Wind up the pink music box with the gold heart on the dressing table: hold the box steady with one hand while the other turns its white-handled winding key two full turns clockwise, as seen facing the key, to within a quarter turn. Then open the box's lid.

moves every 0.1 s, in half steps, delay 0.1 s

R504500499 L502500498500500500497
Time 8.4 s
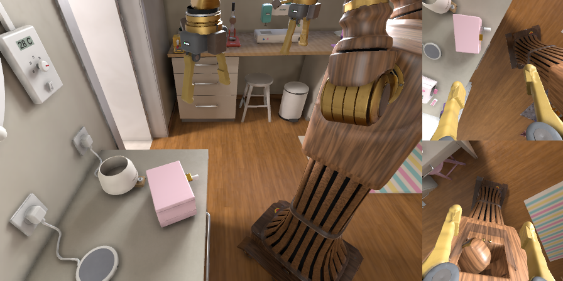C541 R569561432500600501572499569100e639486457 L498560361501600500572499569100e571482374

L495494485502504502500
L483486465505510505494
L468476441511516507500e448492459
L456470424514522509495e435496461
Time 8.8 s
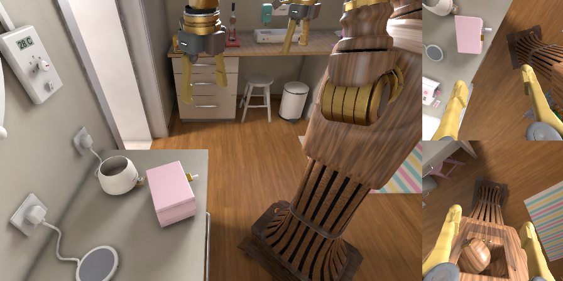C541 R569560432500600501572499569100e639486457 L495558357499600503576499565091e569480369

L450466415516526512500e425504471
L446466412516528512495e417510479
L447464410516528512500e410514482
L447466410516526512497e406520479
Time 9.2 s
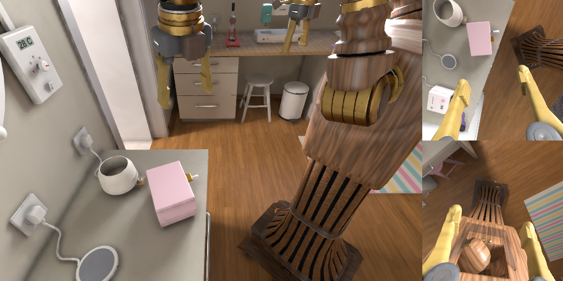C541 R569560432500600501572499569100e639486457 L485552341494599514586498551081e559480360

L453468418514524511500e413522478
L462474432512520511500e425524479
L476482453508514508500e443520489
L489490475
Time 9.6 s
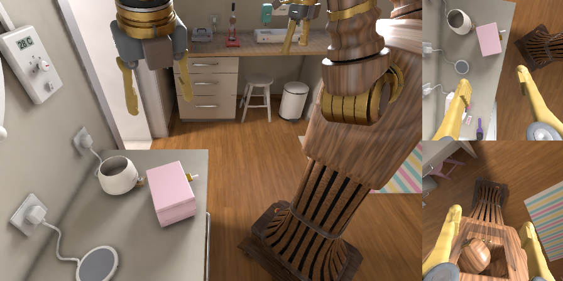C541 R569561432500600501572499569100e639486457 L478547329491597524592499539078e548482353

hold
hold
hold
hold
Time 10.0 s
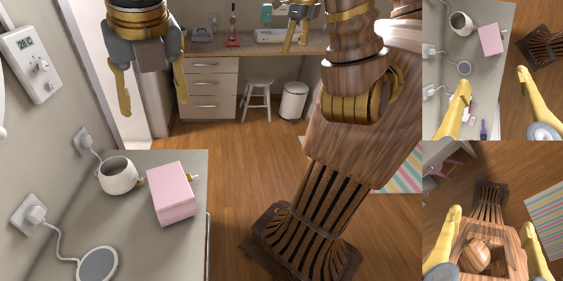C541 R569560432500600501572499569100e639486457 L477546328490597524592500538078e547482353

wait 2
L505496497
hold
L503496495
hold
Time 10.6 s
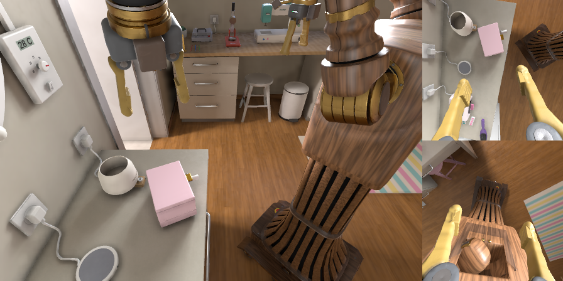C541 R569560432500600501572499569100e639486457 L477546328490597524592500538078e548482353

hold
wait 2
R503502497 L502502498
R501510496e478526514 L502510498e481522518
R501520496e478536514 L502520498e481532518
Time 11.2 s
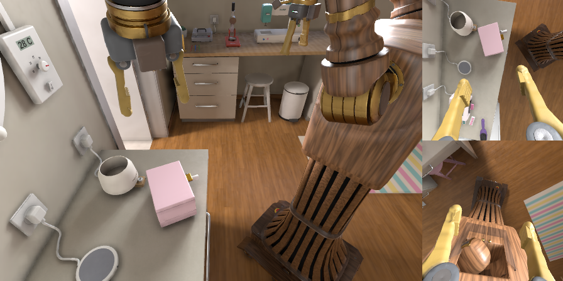C541 R569561432500600501572499569100e639487457 L477546328490597524592500538078e547482353

R503528497e478546514 L503528497e481542518
R503534497e480552514 L503534497e480550518
R502542498e480560514 L503542497e480556518
R502550498e478564514 L503550497e480560518
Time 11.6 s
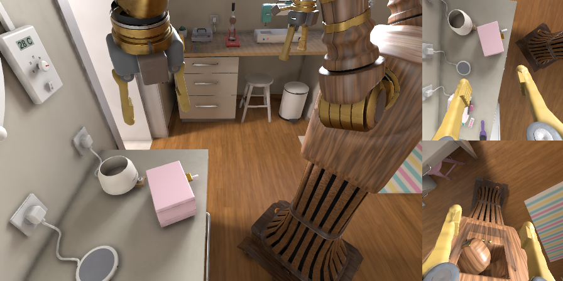C541 R569568432500600501572499569100e639493457 L477553328490597524592500538078e547489353

R502558498e476566515 L502558498e480560516
R503558497e476564515 L502558498e480560516
R501554496e476564515 L502554498e480560516
R501548496e478564514 L503548497e480560516
